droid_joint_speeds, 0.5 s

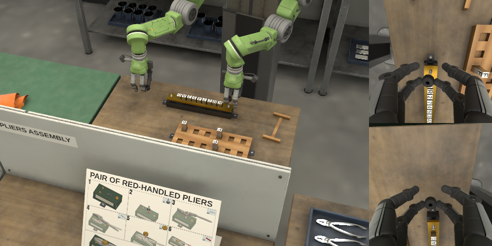R joints 8 -19 73 53 130 135 -68, 485 -257 83, 1 -1 -100, -98 -18 -1, 44, tips 18 -30 146, 18 30 147, -18 18 147, -18 -19 147. L joints -13 -36 77 70 123 144 -34, 409 124 95, 0 0 -100, 98 18 0, 44, tips 19 30 147, 18 -30 146, -18 -25 148, -18 14 145. Torso joints 746. Base. Camera 1672 605 1330, -61 -34 -71, -46 89 -3

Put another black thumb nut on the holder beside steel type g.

[-0.45, -0.24, 0.24, 0.15, -0.23, 0.31, 0.22, 0.65, 0.000, 0.000, 0.000, 0.000, 0.000, 0.000, 0.000, 0.000, 0.000, 0.000, 0.000, 0.000, 0.00, 0.00, 0.00, 0.00, 0.00, 0.00, 0.00, 0.65, 0.000, 0.000, 0.000, 0.000, 0.000, 0.000, 0.000, 0.000, 0.000, 0.000, 0.000, 0.000, 0.000, 0.000, 0.000, 0.000]
